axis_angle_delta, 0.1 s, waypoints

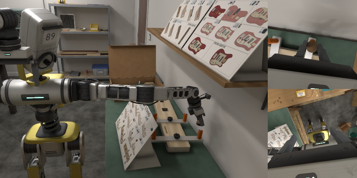R 278 22 512, 0 0 -100, 0 -100 0, 110. L 81 851 165, 2 41 -91, 100 -7 -1, 37. Base. Camera 927 326 783, -90 14 -42, 14 99 4

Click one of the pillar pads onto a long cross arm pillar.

right position: 0.0 0.0 0.0
left position: 0.5 1.3 -2.4; rotation: 0.59 -0.40 -0.70 0.8; gripper: 0.0
base: 0.0 0.0 0.0
